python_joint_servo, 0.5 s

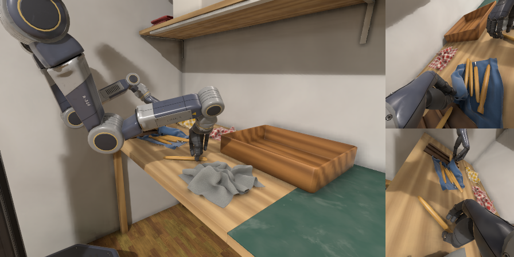R joints -10 28 39 81 21 -104 -85, 484 -212 782, -1 1 -100, 42 91 1, 30, tips 14 24 124, 21 69 125, 4 69 125, -12 70 122, -27 72 109. L joints 5 20 -1 94 27 -81 -29, 519 133 826, 0 -13 -99, -85 53 -7, 0, tips 13 -44 124, 23 -52 126, 3 -52 125, -13 -47 122, -28 -49 109. Torso joints 554. Base. Camera 74 -766 1070, 56 78 -27, 81 -58 1
right.servo_j([-0.170, 0.493, 0.678, 1.418, 0.362, -1.819, -1.485])
right.gripper.move(0.030)
right.move_thumb(0.014, 0.024, 0.124)
right.move_index(0.021, 0.069, 0.125)
right.move_middle(0.004, 0.069, 0.125)
right.move_ring(-0.012, 0.070, 0.122)
right.move_little(-0.027, 0.072, 0.109)
left.servo_j([0.083, 0.342, -0.025, 1.640, 0.478, -1.419, -0.515])
left.gripper.move(0.000)
left.move_thumb(0.013, -0.044, 0.124)
left.move_index(0.023, -0.052, 0.126)
left.move_middle(0.003, -0.052, 0.125)
left.move_ring(-0.013, -0.047, 0.122)
left.move_little(-0.028, -0.049, 0.109)
torso.move(0.554)
base.move(0.000, 0.000, 0.000)

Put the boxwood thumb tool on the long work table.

right.servo_j([-0.176, 0.548, 0.687, 1.484, 0.336, -1.920, -1.444])
right.gripper.move(0.035)
right.move_thumb(0.015, 0.022, 0.124)
right.move_index(0.021, 0.071, 0.125)
right.move_middle(0.004, 0.072, 0.125)
right.move_ring(-0.012, 0.072, 0.122)
right.move_little(-0.027, 0.074, 0.109)
left.move_thumb(0.020, -0.077, 0.106)
left.move_index(0.019, -0.030, 0.116)
left.move_middle(0.005, -0.042, 0.120)
left.move_ring(-0.013, -0.046, 0.122)
